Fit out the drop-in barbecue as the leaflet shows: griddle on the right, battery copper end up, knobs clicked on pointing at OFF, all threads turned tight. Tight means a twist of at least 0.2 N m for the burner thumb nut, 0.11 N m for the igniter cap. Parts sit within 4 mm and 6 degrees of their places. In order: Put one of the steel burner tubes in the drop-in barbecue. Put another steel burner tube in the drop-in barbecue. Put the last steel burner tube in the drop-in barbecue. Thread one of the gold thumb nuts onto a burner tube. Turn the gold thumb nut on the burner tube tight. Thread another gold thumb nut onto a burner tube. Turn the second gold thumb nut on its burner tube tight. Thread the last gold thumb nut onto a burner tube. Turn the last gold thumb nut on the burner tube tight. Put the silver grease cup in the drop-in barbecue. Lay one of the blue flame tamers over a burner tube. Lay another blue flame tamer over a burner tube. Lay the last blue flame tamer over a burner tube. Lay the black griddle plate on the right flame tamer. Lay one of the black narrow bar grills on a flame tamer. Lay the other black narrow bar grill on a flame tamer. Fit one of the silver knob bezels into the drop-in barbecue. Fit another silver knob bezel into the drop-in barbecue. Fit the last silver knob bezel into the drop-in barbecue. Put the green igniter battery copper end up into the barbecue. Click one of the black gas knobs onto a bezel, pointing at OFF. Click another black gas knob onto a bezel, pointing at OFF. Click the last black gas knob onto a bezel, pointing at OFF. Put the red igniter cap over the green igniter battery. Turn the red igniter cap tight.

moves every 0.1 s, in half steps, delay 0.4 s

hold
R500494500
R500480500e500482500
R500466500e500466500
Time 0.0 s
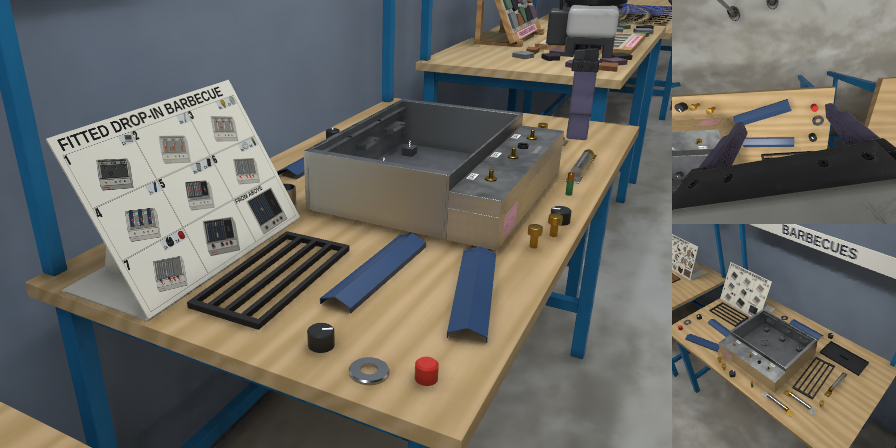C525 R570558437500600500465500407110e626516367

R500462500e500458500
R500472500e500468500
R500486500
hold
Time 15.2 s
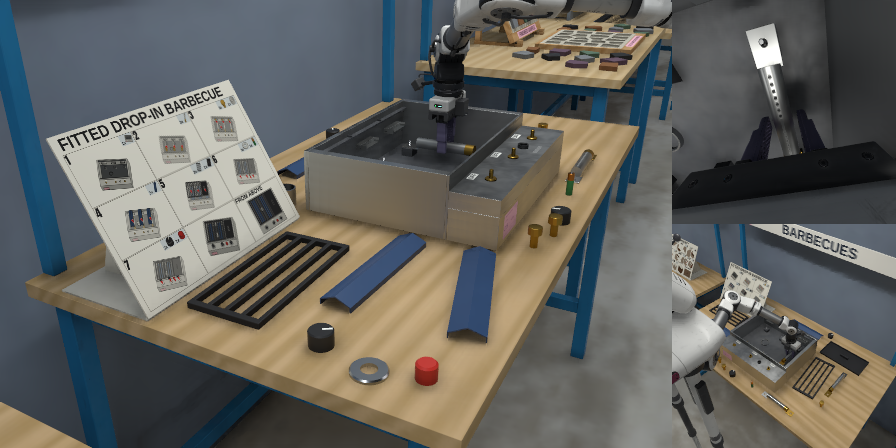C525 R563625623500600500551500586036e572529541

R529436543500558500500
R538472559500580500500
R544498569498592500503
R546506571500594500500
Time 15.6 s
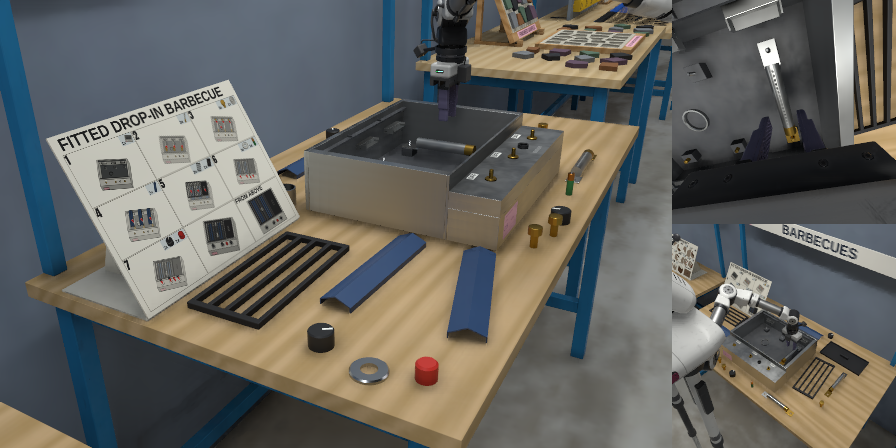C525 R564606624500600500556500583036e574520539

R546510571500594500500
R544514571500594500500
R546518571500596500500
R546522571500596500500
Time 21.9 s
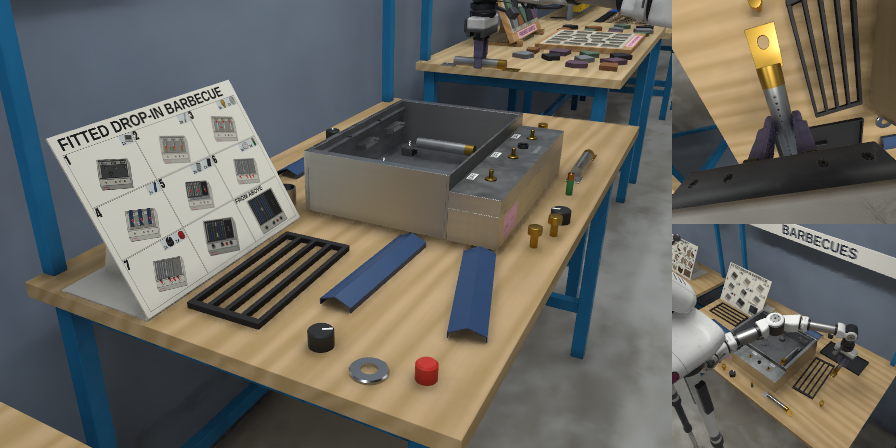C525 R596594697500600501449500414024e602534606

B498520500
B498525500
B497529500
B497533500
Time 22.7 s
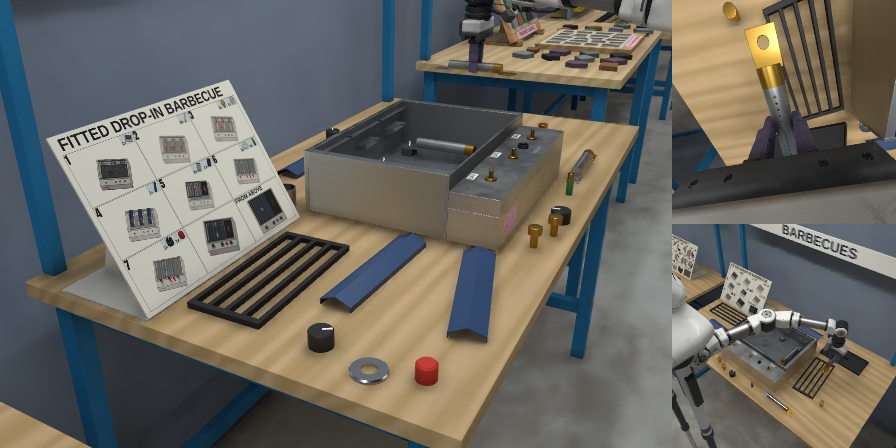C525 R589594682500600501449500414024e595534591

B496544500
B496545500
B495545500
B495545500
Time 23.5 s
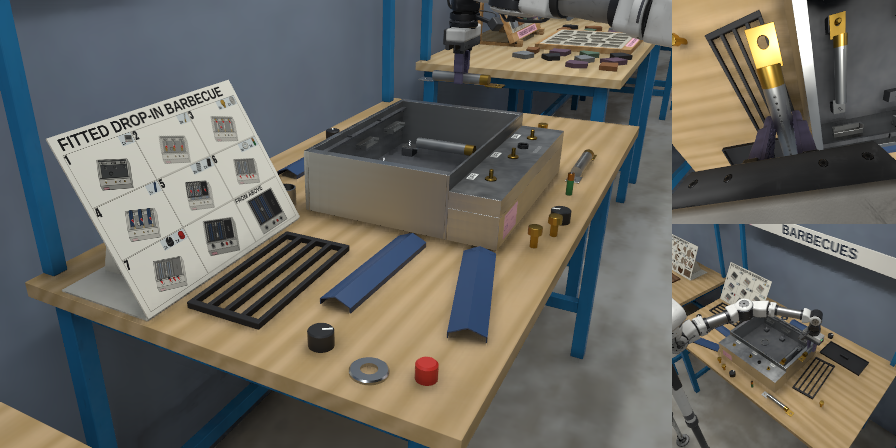C525 R575594651500600501449500414024e582534563

B497536499
B497533499
B497530500
B498526501
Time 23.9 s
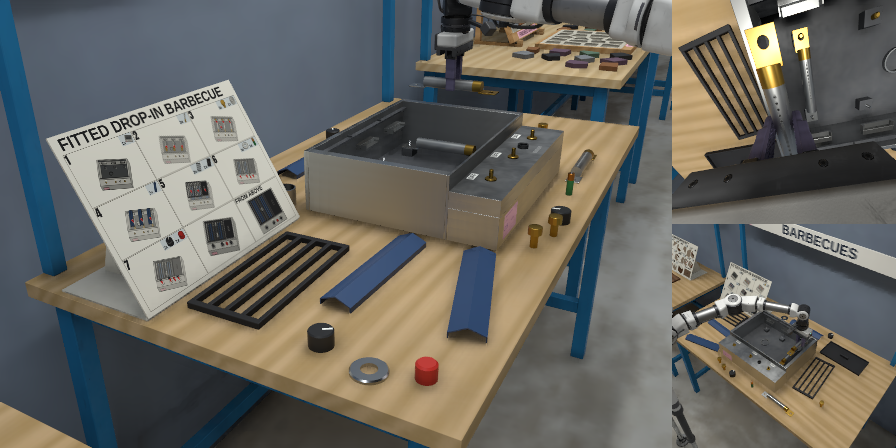C525 R567594633500600501449500414024e573534543

B498521500
R500500500 B498517500
B499512500
B499507500
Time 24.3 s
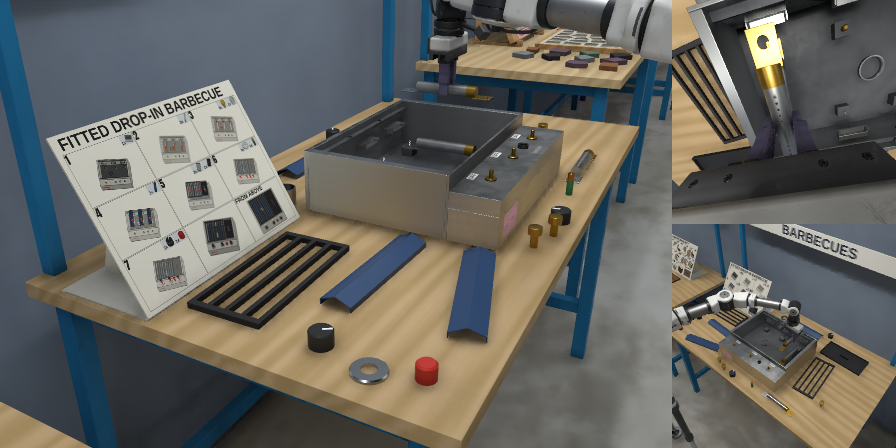C525 R562594622500600501449501414024e567534531

hold
hold
hold
hold
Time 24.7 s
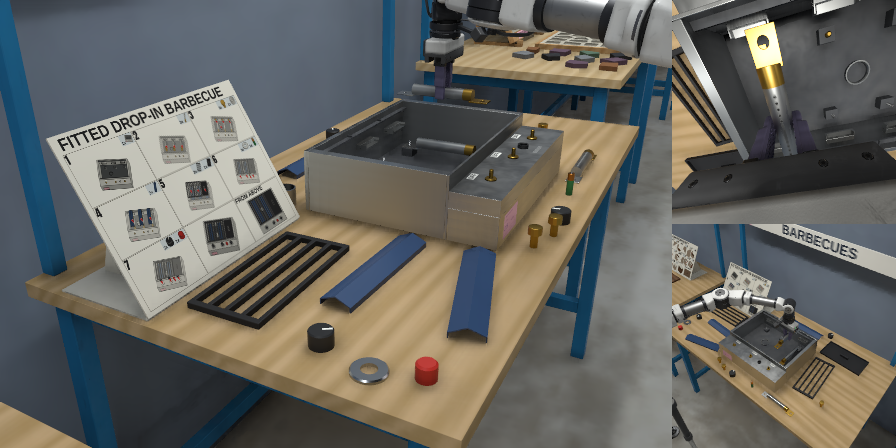C525 R559594617500600501449501414024e565534526

R498500496
R489504480
R477510463
R462516441
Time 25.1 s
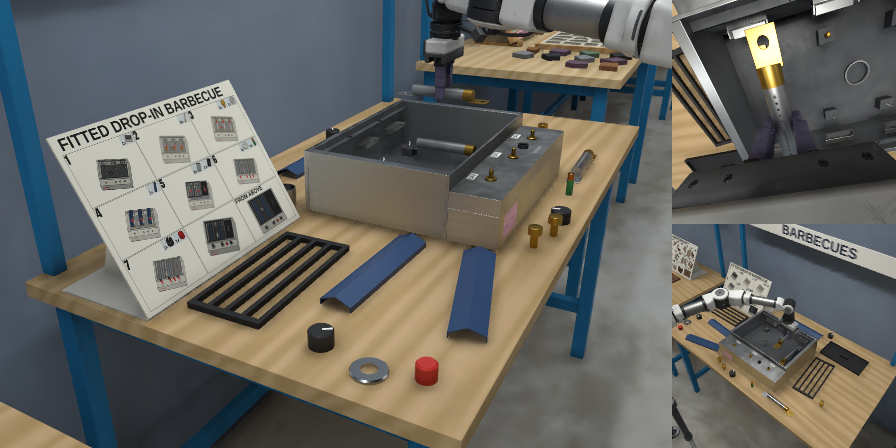C525 R560594617500600501449500414024e565534526

R456520425
R452524419
R456526423
R469540447
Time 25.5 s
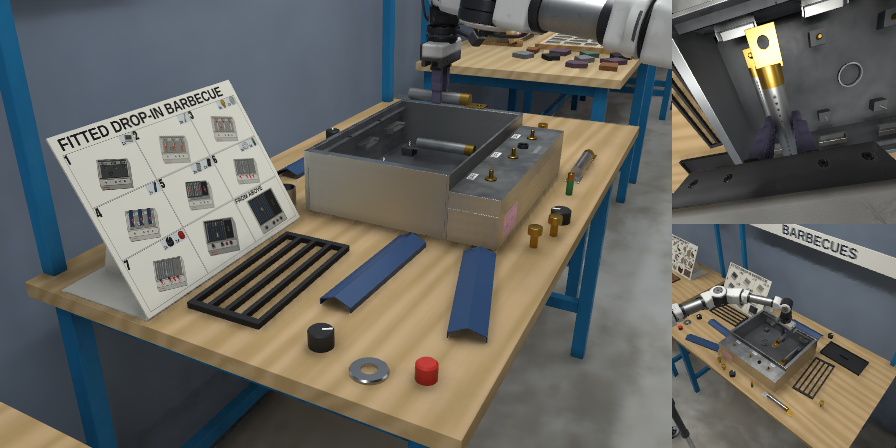C525 R555597609500600501449500414024e558533519

R485552472
R496560490
R498558498
R500552500
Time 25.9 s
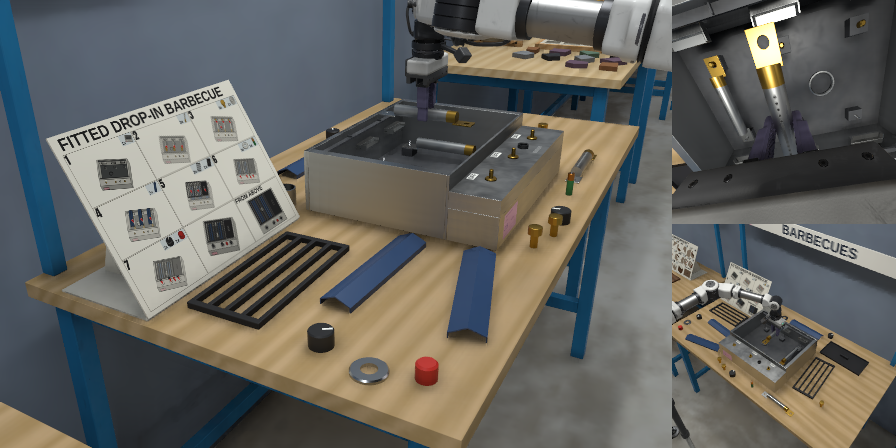C525 R546603594500600501449501414024e547535504

R500546500
R502528500
hold
hold
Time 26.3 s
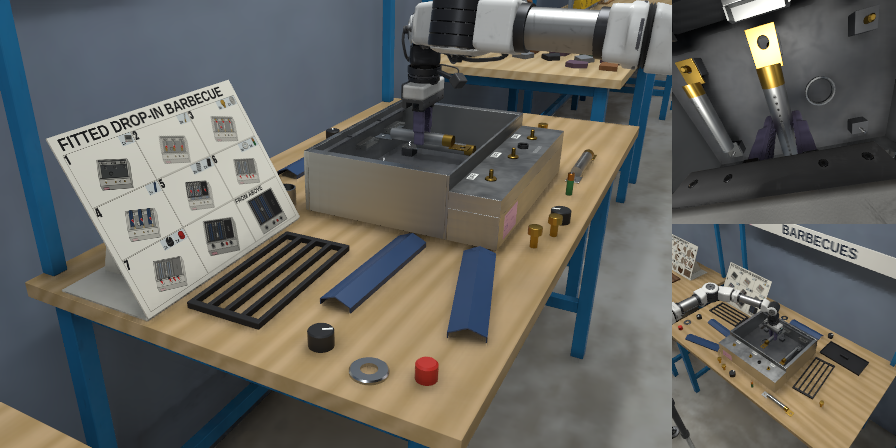C525 R546614593500600500449500414024e547539504

hold
hold
hold
hold
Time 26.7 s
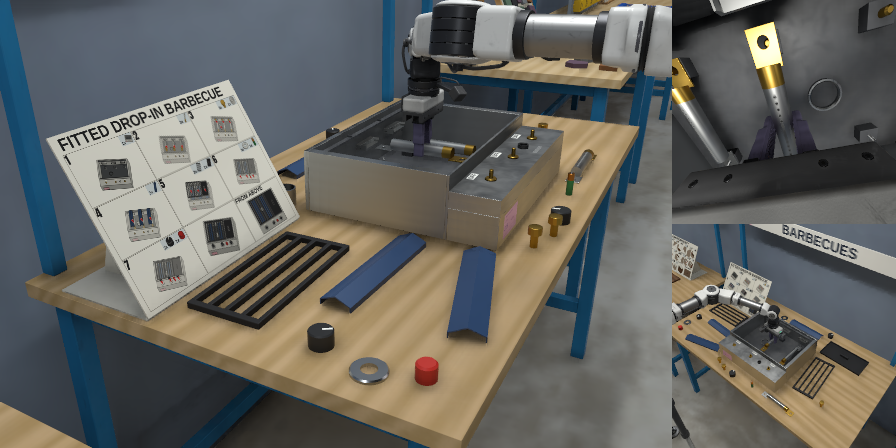C525 R546619593500600500449500414024e547543504

R500510498
R500522496500498500500
R500528496
R500522498
R500518500
R500518500
R500518500
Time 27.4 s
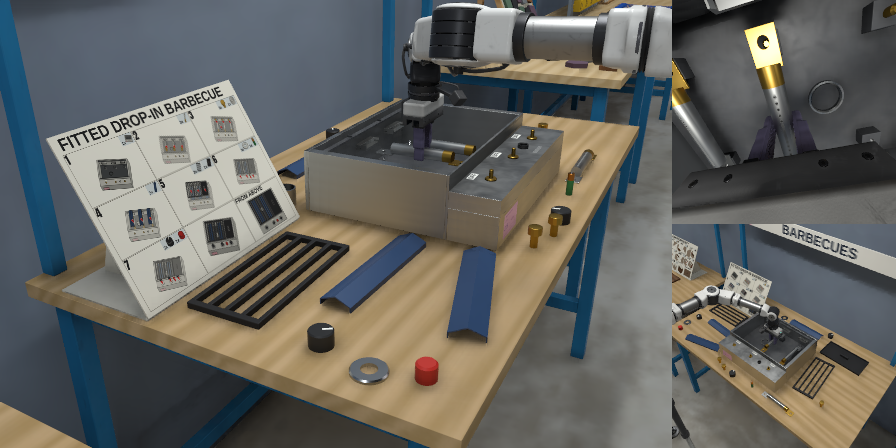C525 R546623593500600500450500414024e547545504

R500516500
R500510500
hold
hold
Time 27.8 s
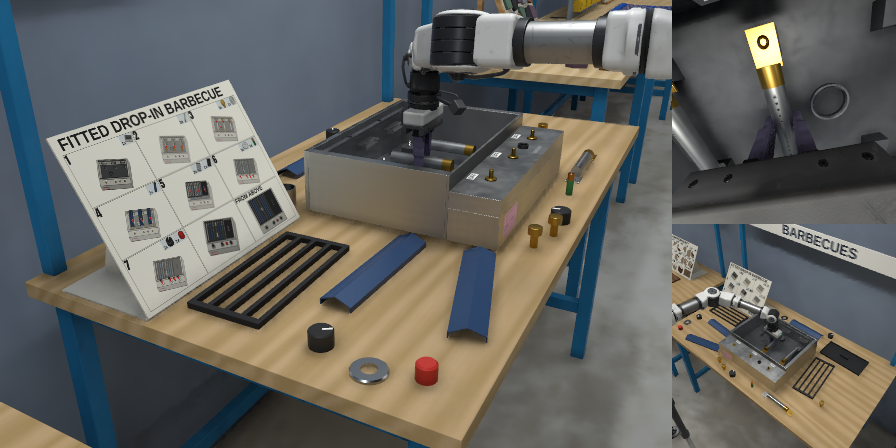C525 R546627593500600500450500414024e547547504

R500502500500500500512
hold
hold
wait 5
R500484500
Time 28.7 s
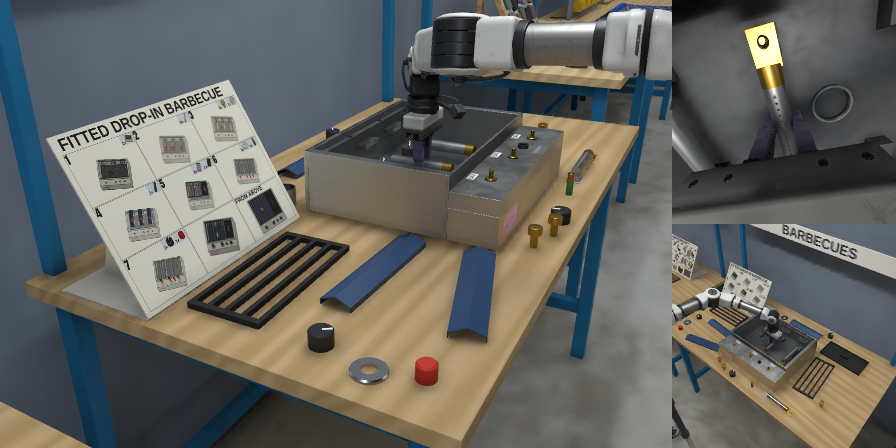C525 R546628593500600500450500414024e548548505

R500456500
R498424500
R500398502
R516398508500494500500
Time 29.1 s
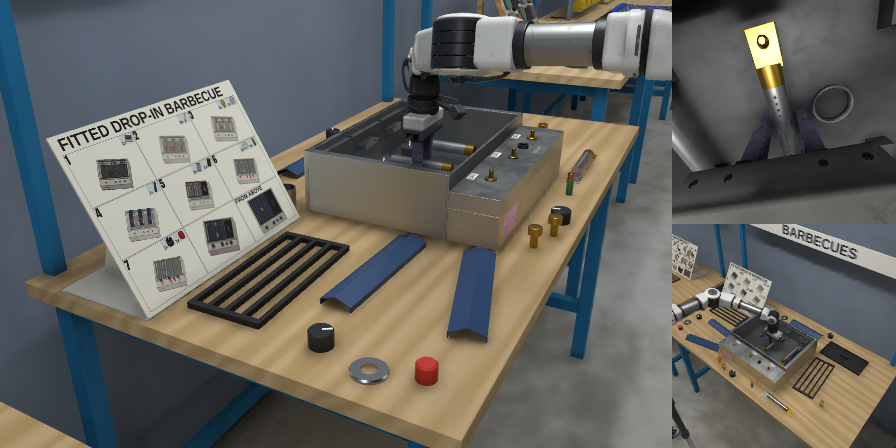C525 R546628593500600500450500414036e547547505

R544418517500480500500
R577446526498468500500
R597468533498458500500
R609484537500452500503
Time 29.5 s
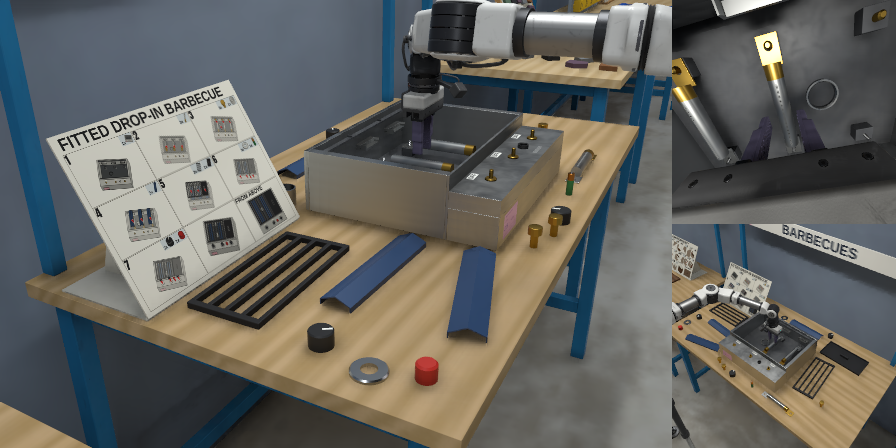C525 R546611593500600501450500413036e546537503

R611492539500450500500
R611496539500452500500
R611500539500452500500
R611502539500450500500
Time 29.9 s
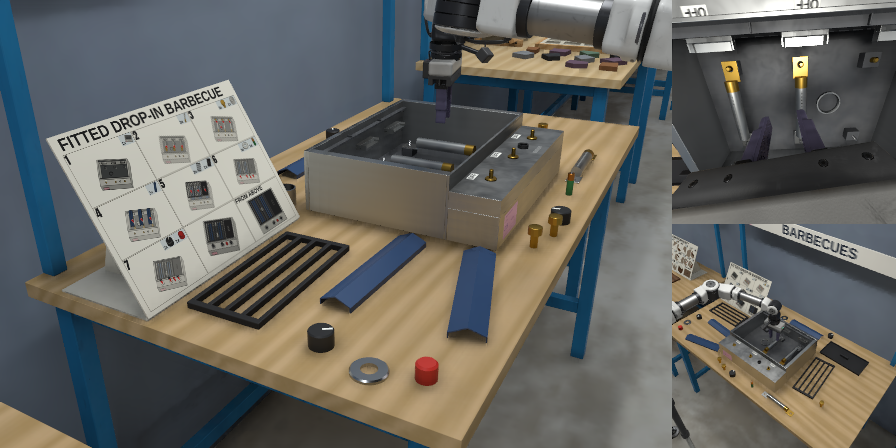C525 R563601599500600500473500404036e552532511

R611500537500450500500
R611504537500450500500
R611512537500452500503
R609522537502452500500
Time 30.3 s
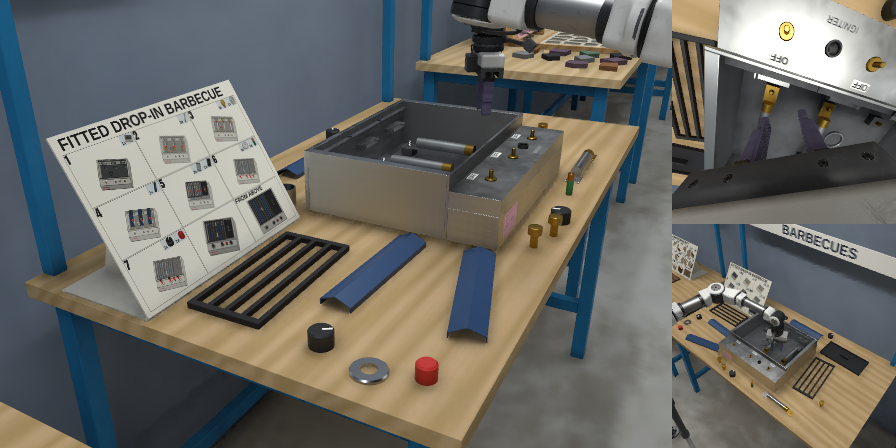C525 R586600607499600500509500400039e562531523

R607532537502454500500
R605540535500454500504
R605544535500454500500
R603544535502454500500
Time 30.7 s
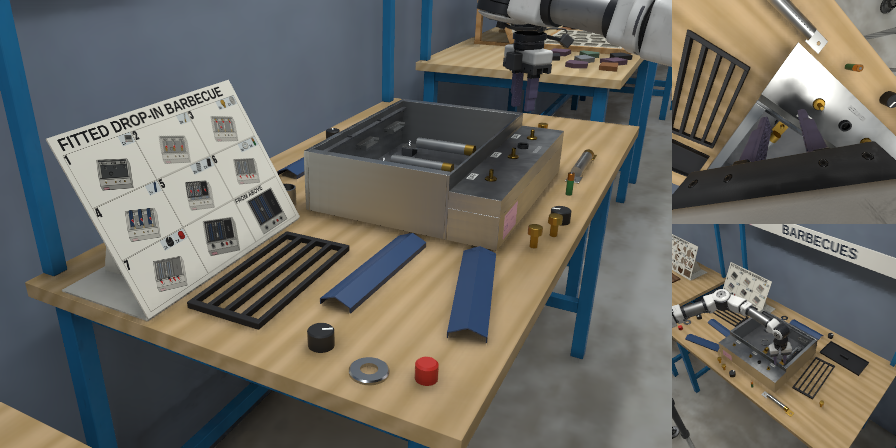C525 R609602615499600499543499410039e576533534

R603542535502454500500
R589542530502462500500
R563544520502472500500
R532534513502484500500
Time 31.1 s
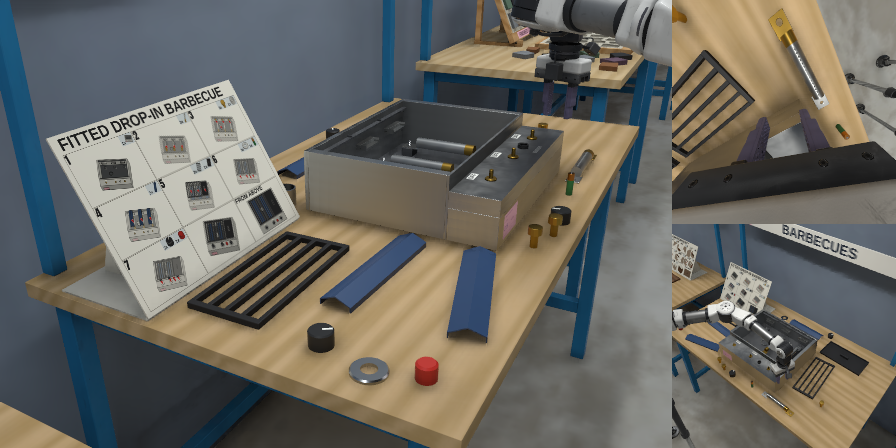C525 R632610623500600499571499429043e595539544

R512518506
hold
hold
hold
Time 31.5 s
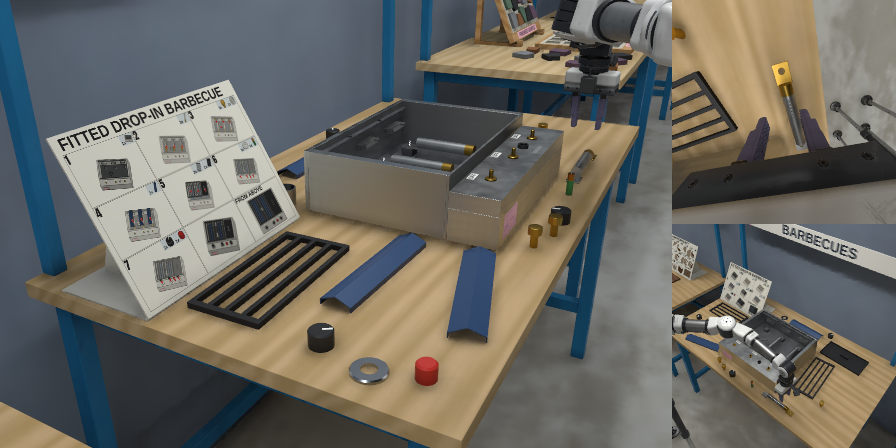C525 R648619628500600499586500450043e610545548

hold
R494510486
R485522468
R477536453
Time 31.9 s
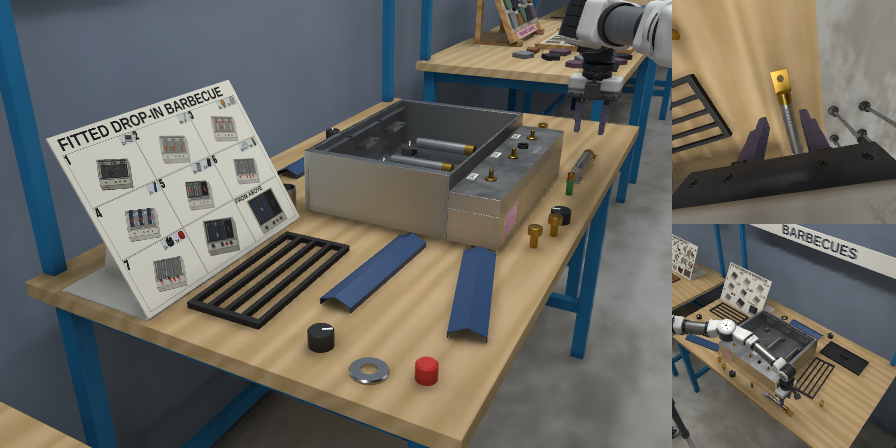C525 R649620629500600500587500450043e611546548

R475546449
R483554462
R491556480
R498548494
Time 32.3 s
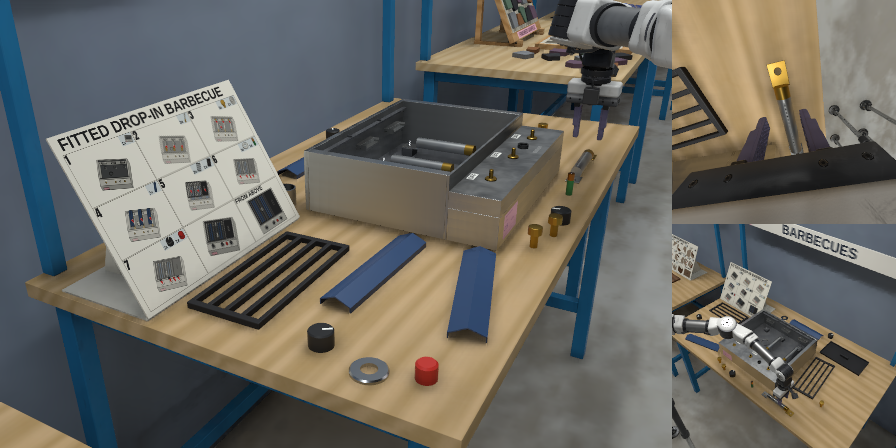C525 R646624623500600500587500450043e602546546

R498534500
R500518500500502502500
hold
R500500500500500500500
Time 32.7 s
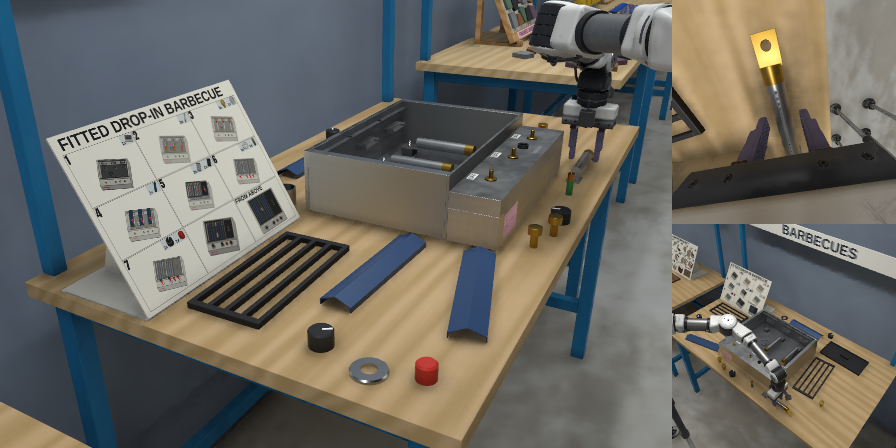C525 R643635618500600500587500450043e597550544

R500500500500500500460
R500500500500500500460
R500500500500500500460
hold
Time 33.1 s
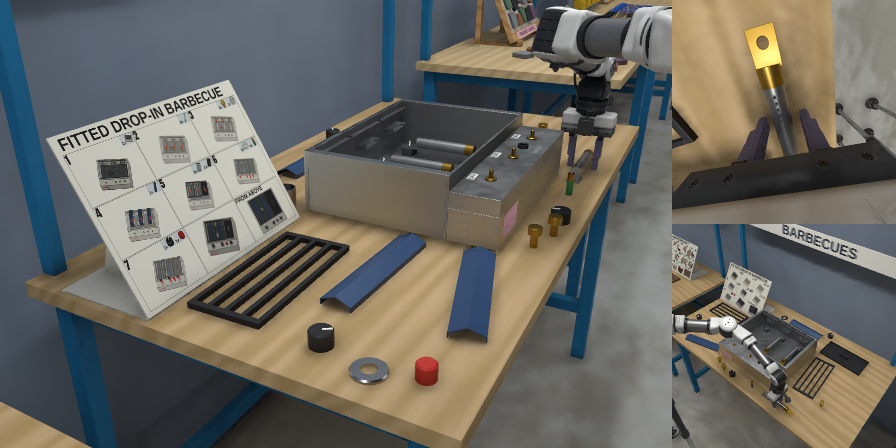C525 R643638618499600500586500450043e598552545

hold
R500500500500500500470
hold
hold
hold
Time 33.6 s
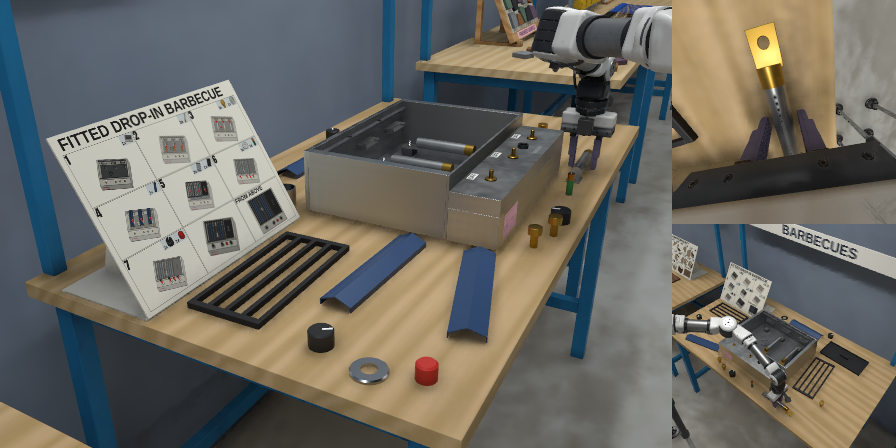C525 R643638618500600500586500450025e598552545

hold
R500472500
R500440500
R500408502
R500392500
R494384498500502500500
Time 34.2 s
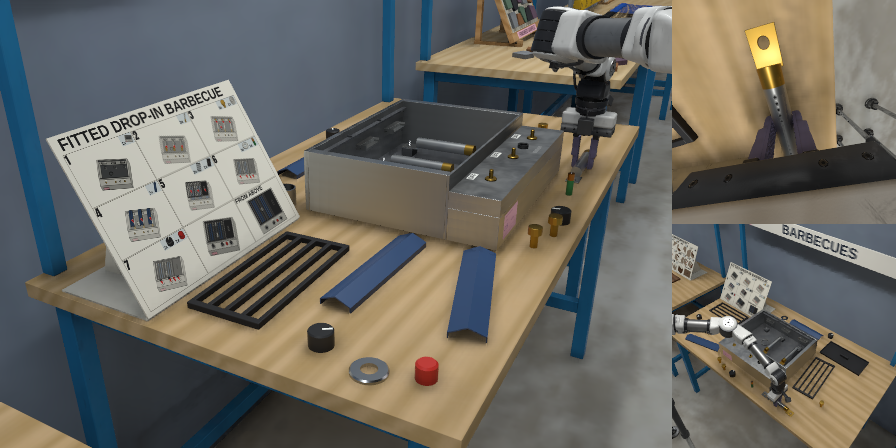C525 R643636618499600500586500450024e598551545

R484388492500508500500
R455406479498518500500
R431428468498526500500
R409458458498534498500
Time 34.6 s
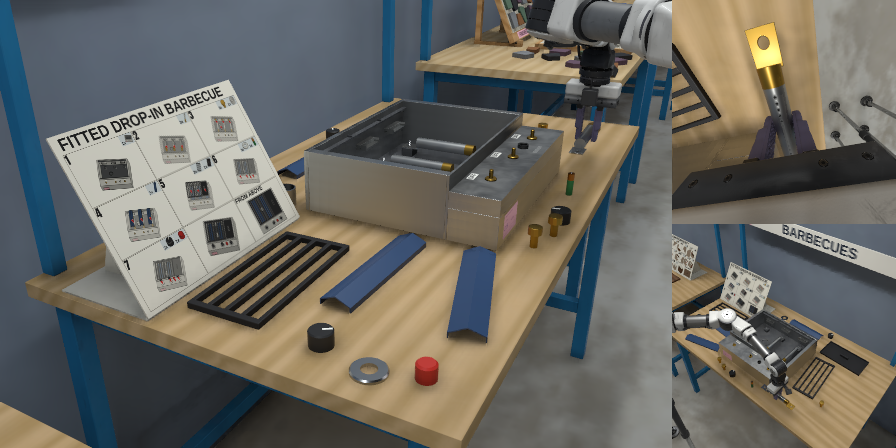C525 R643615618499600500586501449024e593539544

R401482453500540498500
R395498451500540500500
R395500451498540500500
R395500451498540500500
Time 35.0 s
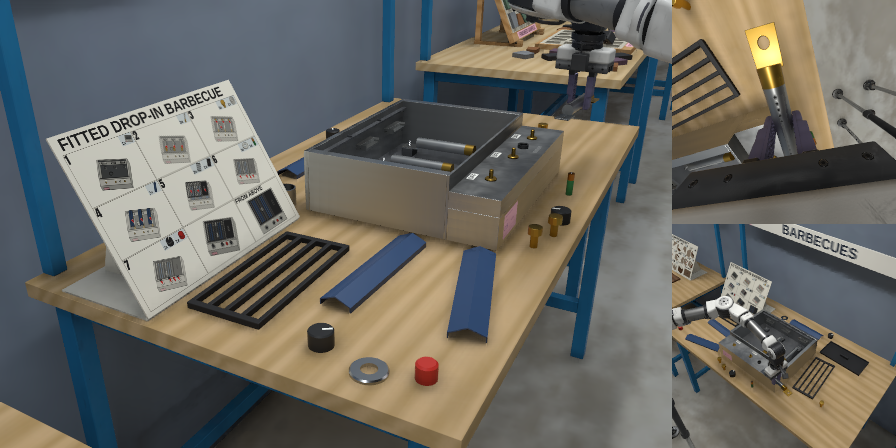C525 R630599611499600500576500435024e580530537

R395500451500542500500
R395502451500542500500
R395502451498540500500
R397500451498540500500
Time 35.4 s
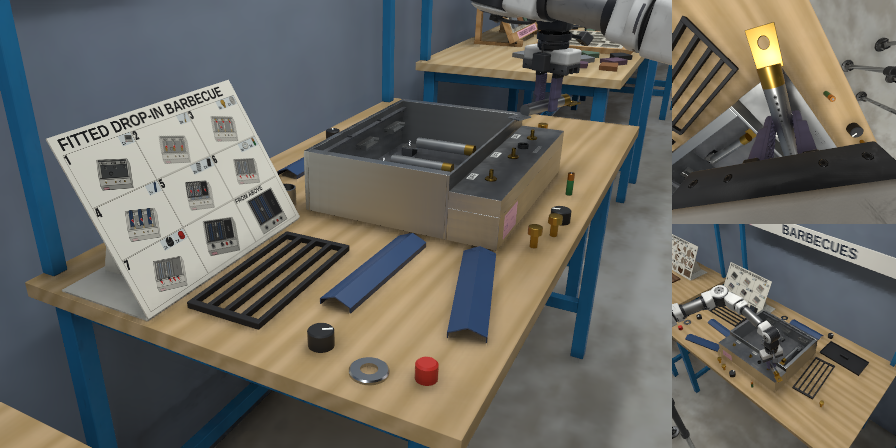C525 R608599601500600500553500415024e563528523

R397500451500540500500
R397500451500540502500
R395500451500540502500
R397500451500542500500
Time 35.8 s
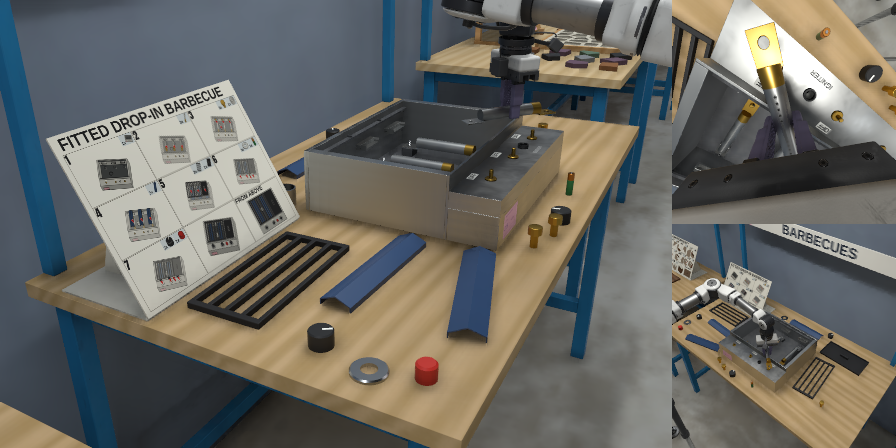C525 R586600590500600500526500403024e550528508

R395500451498542500500
R395500451498540500500
R395500451500540500500
R397500449500542500500
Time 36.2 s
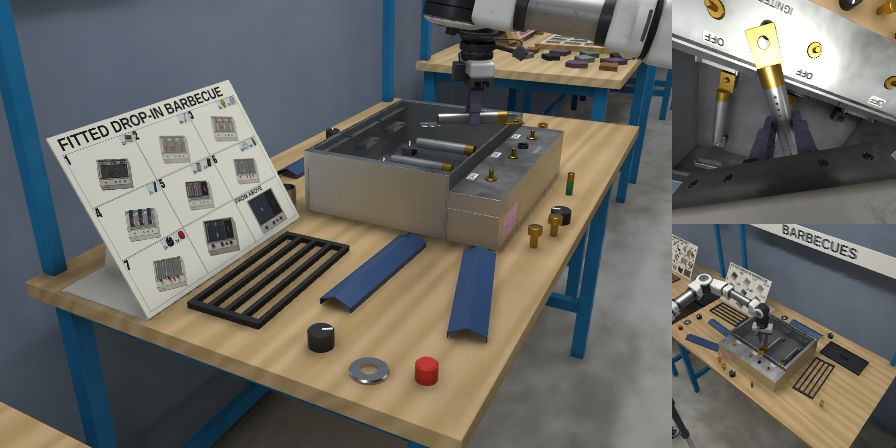C525 R564600580500600501496501400024e542529492

R399504451500540502500
R417518460500534502500
R437534470500524500500
R466552485500514500500
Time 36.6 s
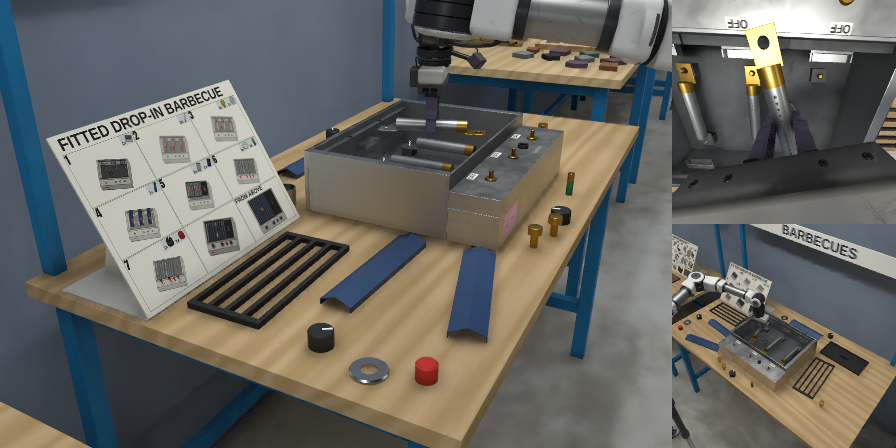C525 R542600569500600500466500406024e538530479

R488562494
R500564500
R502554500
R502532500
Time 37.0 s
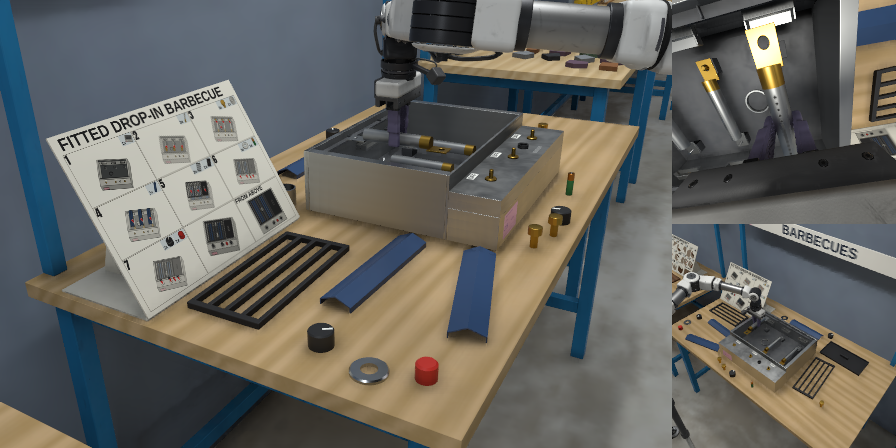C525 R528607563500600501450501414024e536535473

R502510500
hold
hold
hold
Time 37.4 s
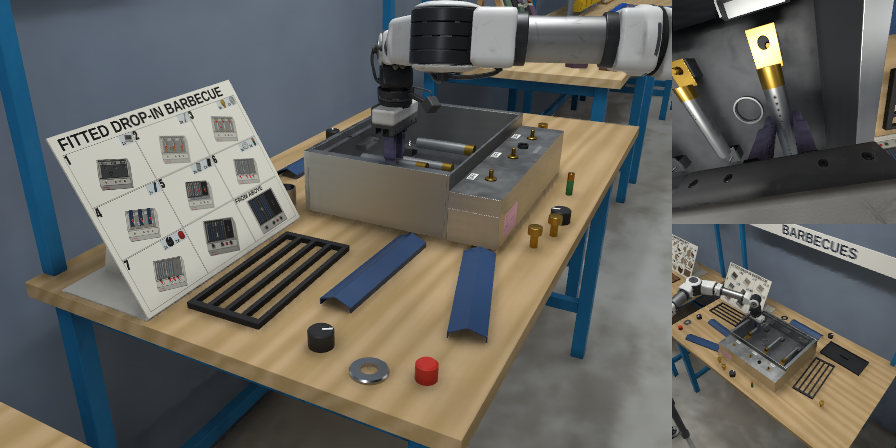C525 R528618563500600501449500414024e536540474

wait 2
R500512500
R500526500
R500530500
R500526500
R500522500
R500520500
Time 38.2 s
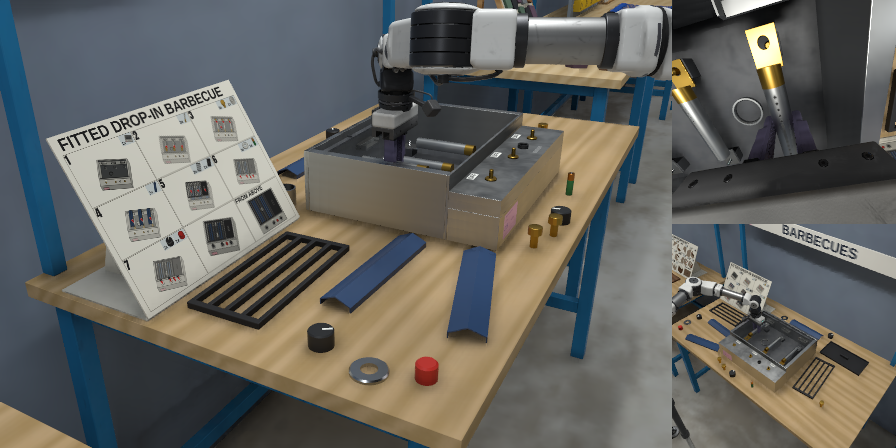C525 R528620562500600501449500414024e536542474

R500518500
R500516500
R500510500
hold
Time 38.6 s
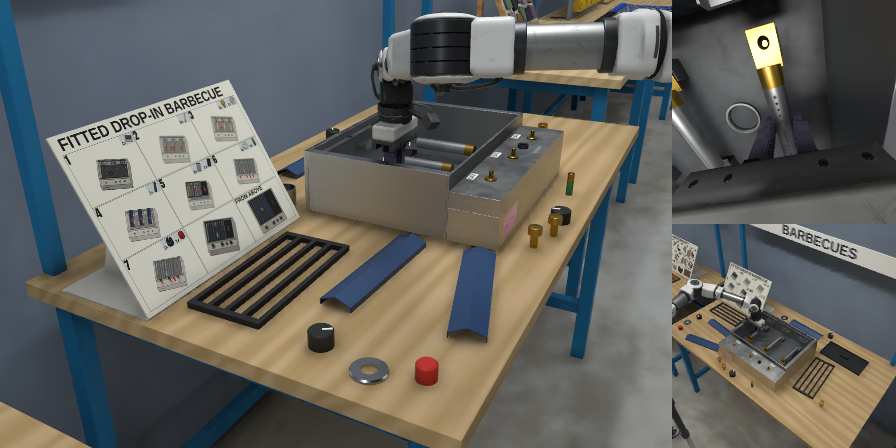C525 R528625562500600501449500414024e536544475

hold
R500502498500500500512
hold
hold
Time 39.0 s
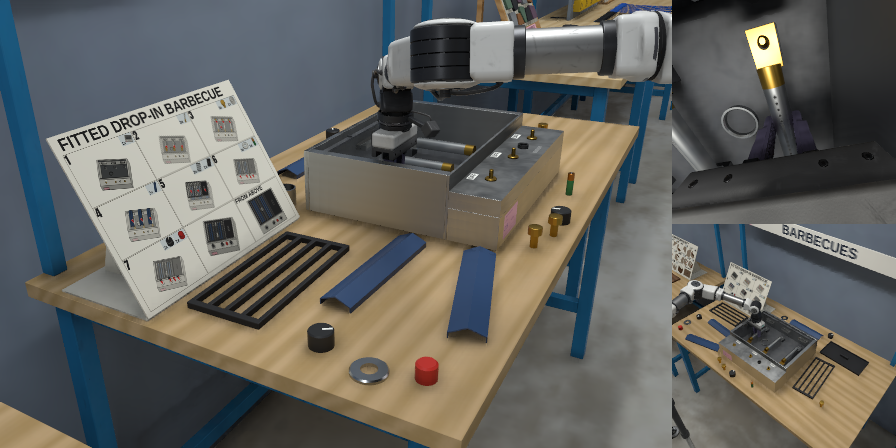C525 R528628562500600501449500414024e536546475

R500502500
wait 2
R500486500
R500460500
R500428500
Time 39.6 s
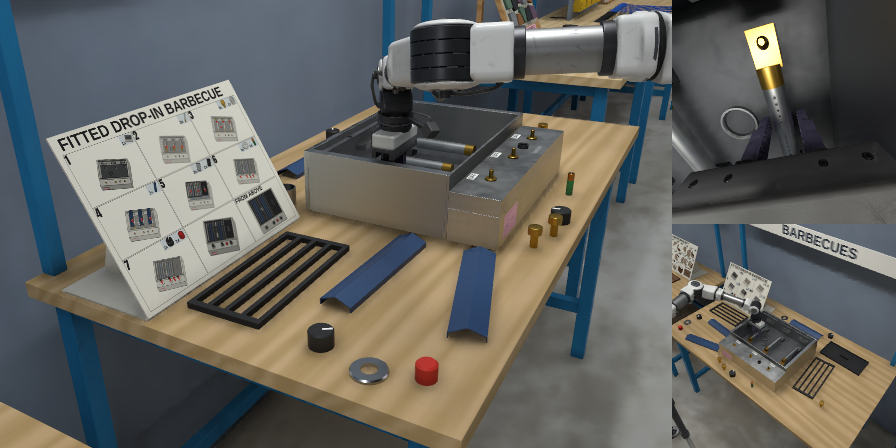C525 R528628562500600501449500414036e536546475

R498402500
R514400496500488500500
R538418483500468500500
R563444470498446500500
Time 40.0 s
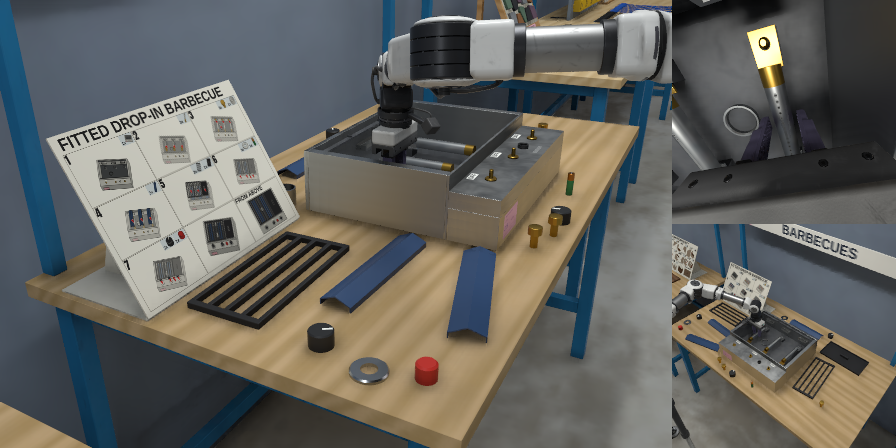C525 R528623562500600501449501414036e536541474

R585468460500428500500
R599484453500418498503
R603490451500414498500
R603494451500412498500
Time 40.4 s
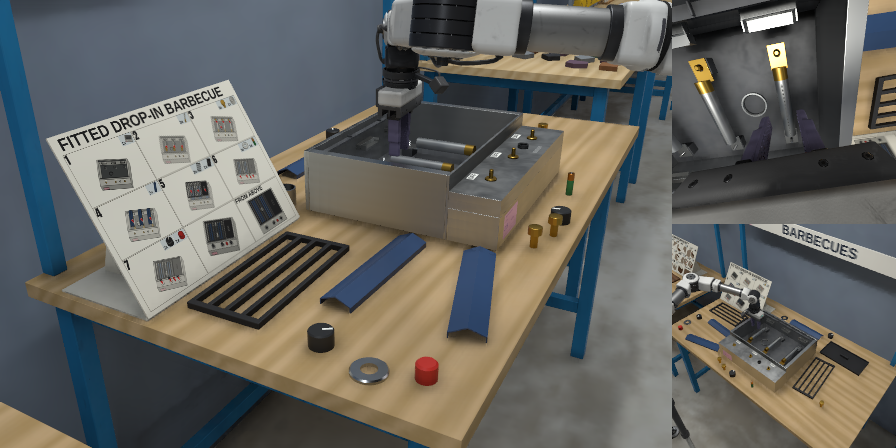C525 R534604560499600501463500407036e536531469

R605496451500412498500
R605498451500412498500
R605500451500412498500
R603508453500412498500
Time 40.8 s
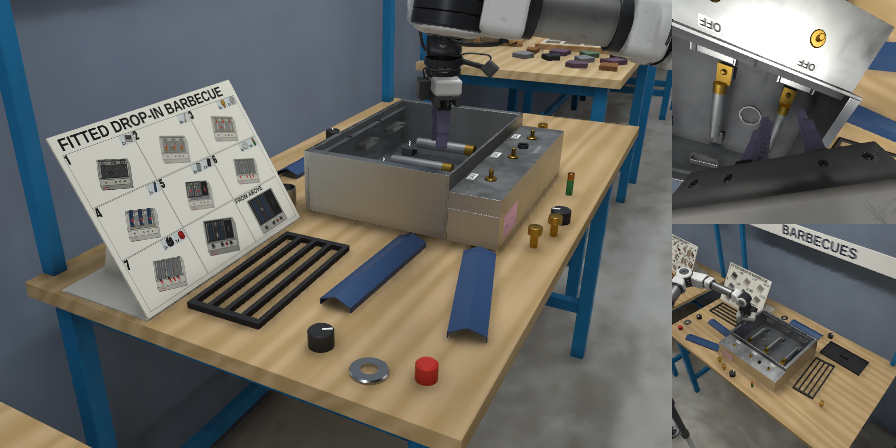C525 R554601550499600500521500402036e537524462

R601520453500414498500
R597538455500418498503
R589554458500426498500
R571562466500440498500
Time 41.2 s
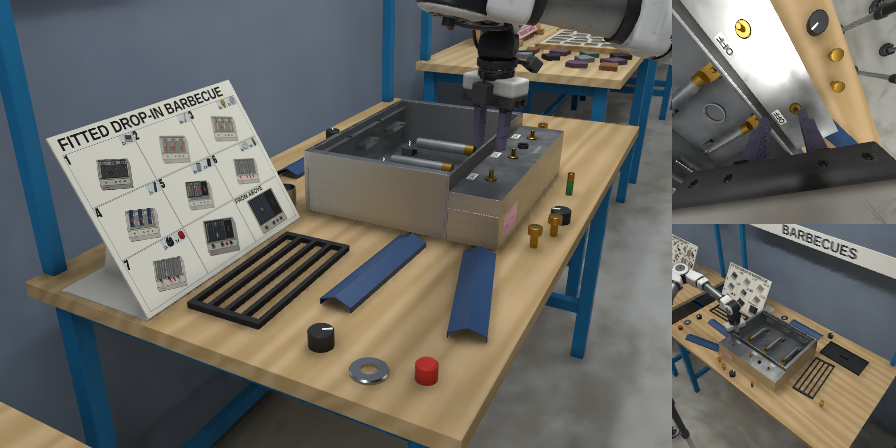C525 R573600541499600500570501429039e537520461

R547558479500460498500
R526542489500478500500
hold
R502504498
